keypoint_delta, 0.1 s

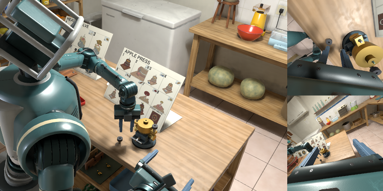R 120 593 544, 52 18 83, 78 28 -55, 110. L -13 860 1010, 0 100 0, 99 0 12, 36. Base. Camera 949, 4 55 83, 100 -8 0

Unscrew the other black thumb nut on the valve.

R500500500 L523476498497500477502500525 B500500500
